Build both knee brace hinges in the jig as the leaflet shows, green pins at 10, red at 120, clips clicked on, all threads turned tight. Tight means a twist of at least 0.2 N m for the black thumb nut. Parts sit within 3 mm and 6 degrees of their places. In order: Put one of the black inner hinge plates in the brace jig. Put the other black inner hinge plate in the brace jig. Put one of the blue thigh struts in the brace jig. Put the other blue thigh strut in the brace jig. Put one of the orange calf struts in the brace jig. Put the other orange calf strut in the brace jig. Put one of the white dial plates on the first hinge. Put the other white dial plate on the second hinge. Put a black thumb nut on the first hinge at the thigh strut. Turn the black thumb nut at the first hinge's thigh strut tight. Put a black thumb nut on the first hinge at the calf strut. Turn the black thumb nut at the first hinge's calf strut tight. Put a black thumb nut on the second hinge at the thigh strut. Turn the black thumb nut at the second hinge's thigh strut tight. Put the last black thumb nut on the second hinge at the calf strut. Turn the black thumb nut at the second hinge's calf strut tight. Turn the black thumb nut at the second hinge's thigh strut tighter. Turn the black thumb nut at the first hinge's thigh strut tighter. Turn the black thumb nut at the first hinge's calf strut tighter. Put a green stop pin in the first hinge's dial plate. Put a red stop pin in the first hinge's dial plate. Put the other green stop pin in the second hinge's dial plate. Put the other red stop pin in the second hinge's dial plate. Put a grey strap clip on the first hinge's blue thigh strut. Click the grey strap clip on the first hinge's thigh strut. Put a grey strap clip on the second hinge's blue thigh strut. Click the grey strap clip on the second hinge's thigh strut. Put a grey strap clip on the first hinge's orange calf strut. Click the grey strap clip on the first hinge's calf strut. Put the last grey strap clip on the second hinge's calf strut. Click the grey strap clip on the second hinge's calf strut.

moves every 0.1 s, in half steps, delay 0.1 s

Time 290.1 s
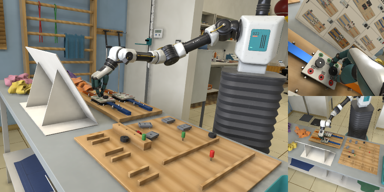C514 R450564508500600499423500437003t501534624i530559625m507545569r490542562l479541556e540513563

Ri494490497
Rt511506499i494490496
Rt511508498i494490496
Rt511508497i493489495
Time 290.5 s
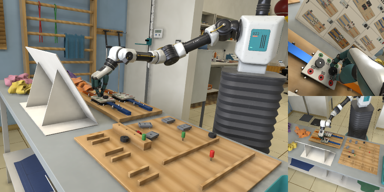C514 R450564508500600499423500437004t504533625i527560626m507545569r490542562l479541556e540513563

Rt511509497
Rt510511496i494488495
Rt510512496
Ri497488496
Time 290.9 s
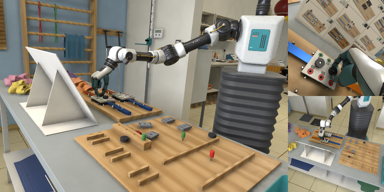C514 R450564508500600499423500437009t510529625i521563626m507545569r490542562l479541556e540513563

Rt503500500i497500500
Rt501497500i498503500
Rt501495500i499505500
Rt498497500i502503500
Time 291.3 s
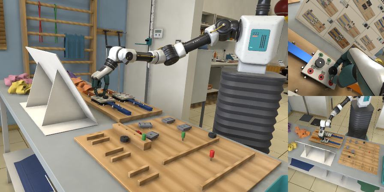C514 R450564508500600499423500437013t515527625i515565626m507545569r490542562l479541556e540513563

Rt492499500i508501500
Rt487504500i513496500
Rt486507500i513493500
R504496501t492508499i507493499
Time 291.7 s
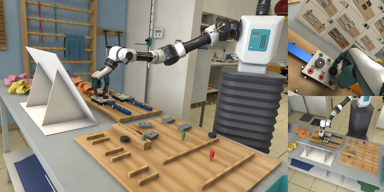C514 R450564508500600499423500437016t507525625i523567626m507545569r490542562l479541556e540513563

Rt501510499i500491498
Rt508512499i494488497
Rt510512499i493487497
Rt510507500i494490498
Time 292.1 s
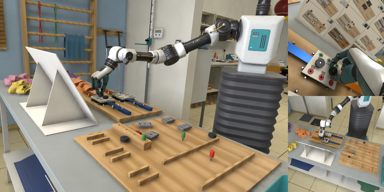C514 R450564508500600499423500437002t502535624i529558625m507545569r490542562l479541556e540513563

Ri495491497
Rt511507498i494491496
Rt511507497
Rt512508497i494490495
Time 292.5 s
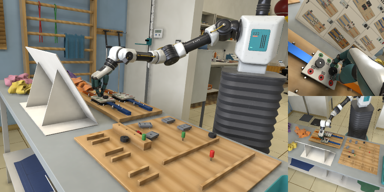C514 R450564508500600499423500437004t504533625i527560626m507545569r490542562l479541556e540513563

Rt511510497i494489496
Rt511511497i494489496
Rt510512496i496488496
Ri498488496
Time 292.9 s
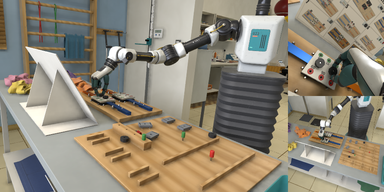C514 R450564508500600499423500437010t511529625i519563626m507545569r490542562l479541556e540513563

Rt503499500i498502500
Rt501496500i499505500
Rt499496500i500505500
Rt494498500i505502500
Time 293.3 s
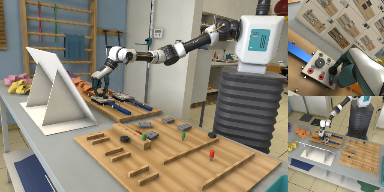C514 R450564508500600499423500437014t515526625i515565626m507545569r490542562l479541556e540513563

Rt489502500i511498500
Rt486506500i514494500
Rt489508500i510493500
Rt497509500i503492499
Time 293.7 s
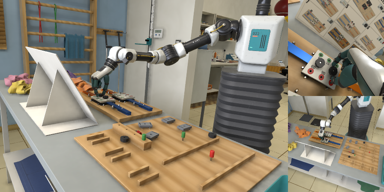C514 R450564508500600499423500437014t504526625i526565626m507545569r490542562l479541556e540513563

Rt505511499i496489498
Rt510512498i493487496
Rt511507499i494490497
hold
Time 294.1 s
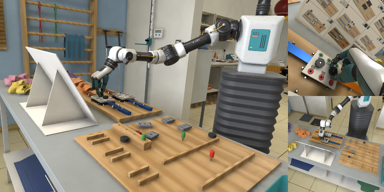C514 R450564508500600499423500437002t502535625i529558626m507545569r490542562l479541556e540514563

Rt510507499i494491496
Rt511508498i494491496
Rt512508498i494491496
Rt512509497i494490496
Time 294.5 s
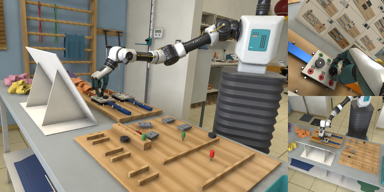C514 R450564508500600499423500437005t504532625i526560626m507545569r490542562l479541556e540513563

Rt512511497i494489496
Rt511512496i495488496
Rt510513496i497488496
Rt504500499i497501499
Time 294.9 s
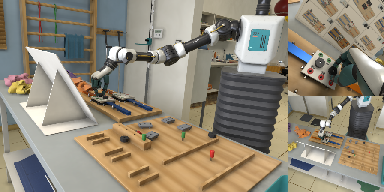C514 R450564508500600499423500437010t512529625i518563626m507545569r490542562l479541556e540513563

Rt502497500i499504500
Rt501496500i500505500
Rt497497500i503503500
Rt491500500i509500500
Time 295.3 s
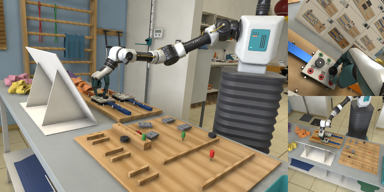C514 R450564508500600499423500437015t515525625i515567626m507545569r490542562l479541556e540514563

Rt486504500i513496500
Rt487507500i513493500
Rt494508499i506492499
Rt502511499i498490498
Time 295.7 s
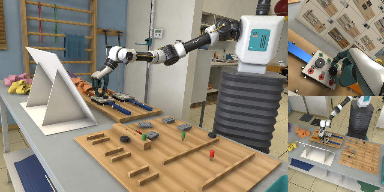C514 R450564508500600499423500437012t501527625i529564626m507545569r490542562l479541556e540513563

Rt508513499i493488497
Rt509512499i493487497
Rt511507500i495490497
Rt511507499i494490496
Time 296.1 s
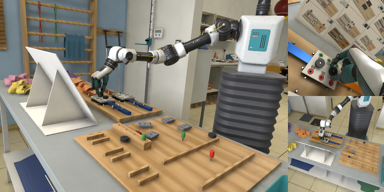C514 R450564508500600499423500437002t502535625i528559626m507545569r490542562l479541556e540513563

Rt512507498
Ri493490496
Rt512509497i494489495
Rt512510497i494489496
